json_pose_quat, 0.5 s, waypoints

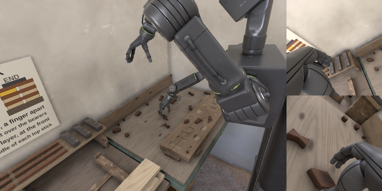R 519 -351 66, 0 1 -100, 66 75 0, 50, tips 13 8 105, 20 70 105, 6 70 105, -8 34 55, -18 33 50. L 485 5 608, 0 0 -100, -100 0 0, 81, tips 13 10 103, 18 -89 104, 3 -90 105, -11 -90 102, -24 -88 86. Base. Camera 124 681 837, 42 -77 -47, -90 -42 -11
{"right": {"position": [0.519, -0.351, 0.066], "rotation": [0.002, -0.352, -0.936, -0.002], "gripper": 0.050, "thumb": [0.013, 0.008, 0.105], "index": [0.020, 0.070, 0.105], "middle": [0.006, 0.070, 0.105], "ring": [-0.008, 0.034, 0.055], "little": [-0.018, 0.033, 0.050]}, "left": {"position": [0.485, 0.005, 0.608], "rotation": [0.000, -0.708, 0.707, 0.001], "gripper": 0.081, "thumb": [0.013, 0.010, 0.103], "index": [0.018, -0.089, 0.104], "middle": [0.003, -0.090, 0.105], "ring": [-0.011, -0.090, 0.102], "little": [-0.024, -0.088, 0.086]}, "base": [0.000, 0.000, 0.000]}

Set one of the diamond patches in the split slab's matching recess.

{"right": {"position": [0.520, -0.351, 0.062], "rotation": [0.002, -0.344, -0.939, -0.002], "ring": [-0.008, 0.034, 0.054]}}
